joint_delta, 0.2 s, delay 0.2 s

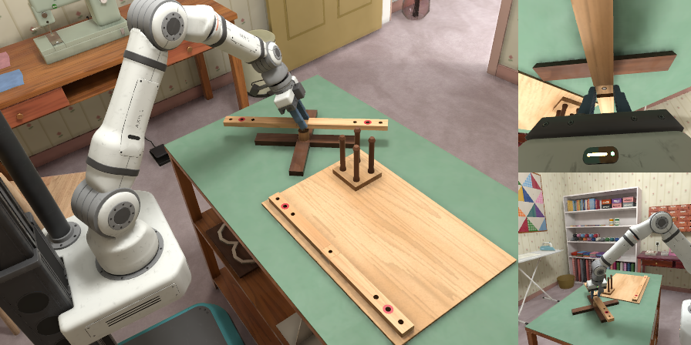R joints -22 35 98 -32 41 86, 644 154 82, 30 -25 -92, 65 76 0, 32. Torso joints 415. Base. Camera 115 -828 873, 26 71 -65, 88 -45 -14

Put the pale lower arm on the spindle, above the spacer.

R500515506487483517486 B500500500
